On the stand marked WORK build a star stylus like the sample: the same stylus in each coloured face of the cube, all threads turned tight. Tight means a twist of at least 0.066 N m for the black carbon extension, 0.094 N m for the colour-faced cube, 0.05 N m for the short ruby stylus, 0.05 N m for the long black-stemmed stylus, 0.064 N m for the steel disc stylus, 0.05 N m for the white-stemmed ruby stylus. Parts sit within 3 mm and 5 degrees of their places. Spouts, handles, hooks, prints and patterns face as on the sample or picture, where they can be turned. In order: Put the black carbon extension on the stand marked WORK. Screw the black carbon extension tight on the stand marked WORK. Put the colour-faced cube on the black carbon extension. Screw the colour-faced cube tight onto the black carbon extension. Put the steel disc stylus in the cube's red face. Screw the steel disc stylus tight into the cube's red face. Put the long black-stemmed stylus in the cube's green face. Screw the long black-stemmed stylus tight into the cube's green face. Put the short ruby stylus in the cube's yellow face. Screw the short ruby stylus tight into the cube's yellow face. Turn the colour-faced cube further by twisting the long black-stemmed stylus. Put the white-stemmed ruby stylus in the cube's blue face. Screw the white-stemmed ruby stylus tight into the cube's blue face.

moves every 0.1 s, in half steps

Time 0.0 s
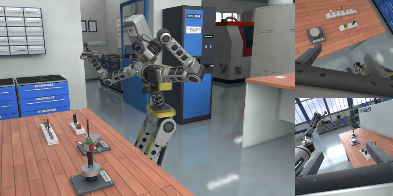C513 R402531683533507406405504468110e415583769 L482540555434574510508494599110e563547581

hold
R500494500 L500494500
R500482500e500482500 L500480500e500482500
R500466500e500464500 L500466500e500464500
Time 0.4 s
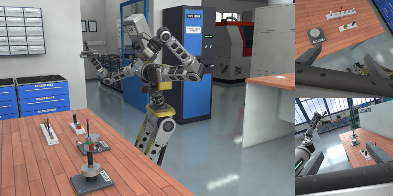C513 R402528683533507406405504468110e415581768 L482536555433574510508493599110e563545581

R500454500e499456498 L500454500e499456498
R500450500e496454498 L500450500e498456497
R500456500e499458498 L500458500e499460498
R500466500e504464502 L500466500e504462502
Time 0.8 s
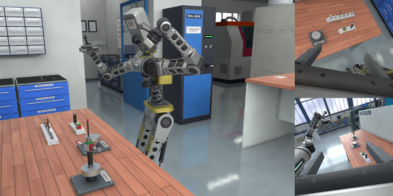C513 R402518683533507406406504467110e415571768 L482526555434574510508493599110e562535580

R502478499e505472504 L500478500e506468505
R500492500
hold
hold
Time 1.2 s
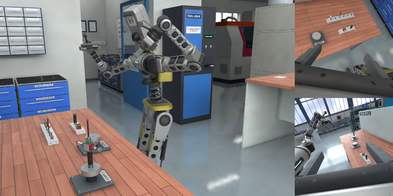C513 R402516683533507406405504468110e416568769 L483525555434574510508494599110e563531581

hold
L500498500
B500500501
B500500505
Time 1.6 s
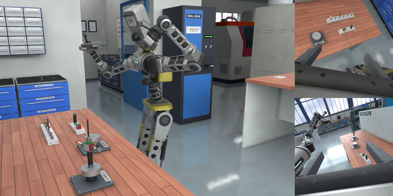C513 R402516683533507406406504467110e415568768 L483524555433574510508494599110e563531581

B500500512
B500500519
B500500526
L502500499 B500500532
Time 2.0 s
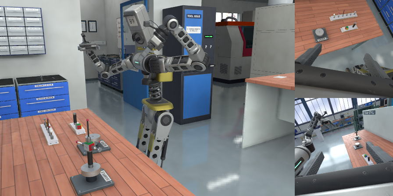C513 R402516676539507408408504461110e411568763 L492524554433574506501494600110e569531584

R502500499 B500500539
B500500545
L503500500 B500500550
B500500555
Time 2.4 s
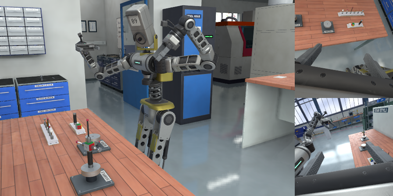C513 R406516661552507415415504448110e402568750 L512524553433574496487494599110e583531594

B500500561
B500500566
R500500497 B500500569
B500500572
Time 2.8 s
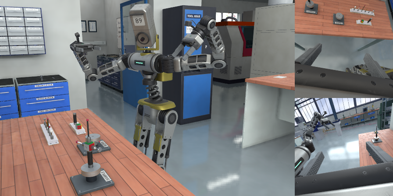C513 R414516641568507427427504432110e392568728 L540524557435574482467494594110e601531611

B500500576
B500500578
B500500580
B500500581
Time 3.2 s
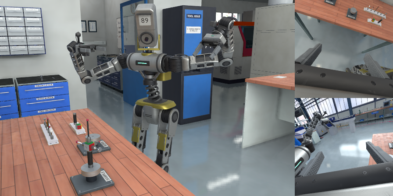C513 R428516619584507446446504416110e386568699 L571524570441574467445494583110e617531636

B500500582
B500500583
L501500502 B500500582
B500500581
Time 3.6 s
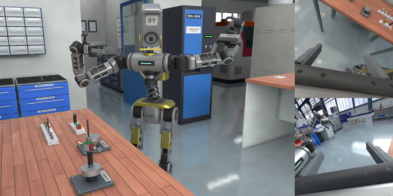C513 R449516602595507469469504405110e388568668 L600524590452574453426493567110e626531666

L500500500 B500500579
B500500577
B500500574
B500500571
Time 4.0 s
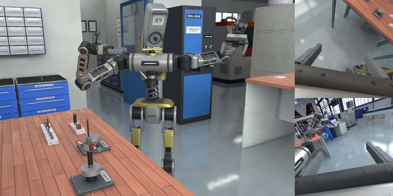C513 R471516591599507492492504400110e396568641 L620524615464574443412493547110e629531696

B500500567
B500500562
B500500558
L499500498 B500500553
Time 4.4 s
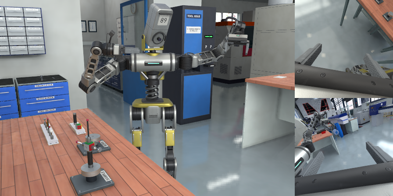C513 R490516586599507511511504401110e408568620 L632524638475574437405494530110e625531719

R498500501 B500500547
B500500541
B500500535
B500500529
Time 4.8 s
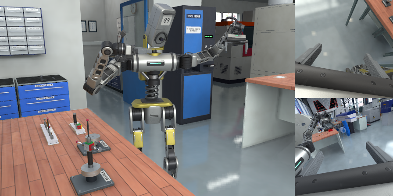C513 R503516585597507523523504403110e418568608 L638524653483574435402494518110e620531735

R499500498 L499500498 B500500522
B500500515
R497498500 B500500508
L500500497 B502500502
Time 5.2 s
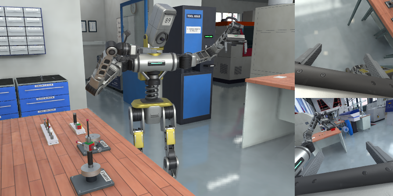C513 R507516585596507527527504404110e422568603 L639524658486574434401494514110e618531740

B509500500
B519500500
B529500501
B538500501
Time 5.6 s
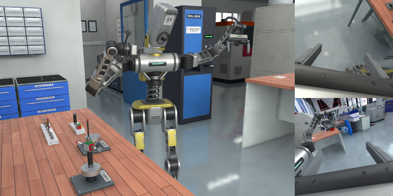C513 R509516576596507527527503404110e424568596 L641524649486574434401494514110e620531733

B547500501
B554500501
L500500497 B559500502
B563500502
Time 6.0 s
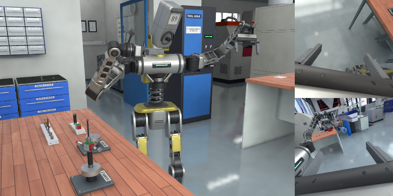C513 R515516551596507528527504404110e430568573 L647524625486574434401494513110e625531711

B565500502
B566500501
B565500501
B563500502
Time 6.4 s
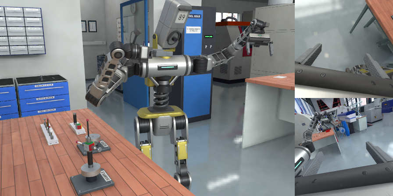C513 R523516523596507528528504404110e437568544 L654524597487574434401494513110e632531683

B558500502
B552500501
R500500503 B545500501
B537500501
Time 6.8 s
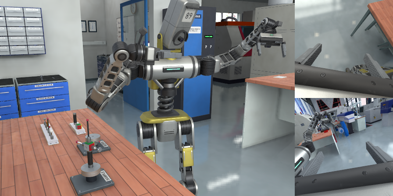C513 R529516501596507529528504404110e443568521 L660524576487574434401493513110e637531660

B528500501
B519500500
B508500500
B501500496
